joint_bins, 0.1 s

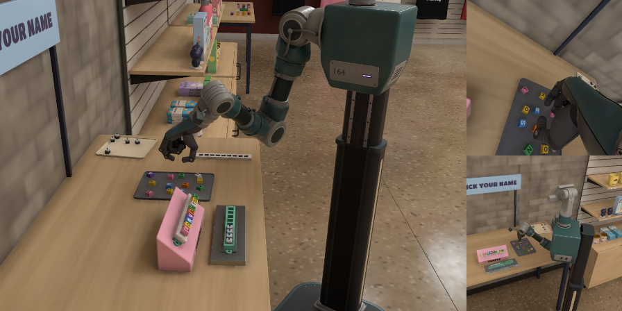R joints -4 16 11 128 -18 -107 56, 384 -356 102, 2 0 -100, 32 -95 1, 10, tips 18 29 107, 17 65 108, 6 43 74, -10 40 66, -21 39 60. Torso joints 775. Base. Camera 1329 456 678, -76 -51 -41, -56 83 2

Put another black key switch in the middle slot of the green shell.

124 132 142 123 137 133 126 27 128 128 128 128 128 128 128 128 128 128 128 128 128 128 128 127 128 128 128
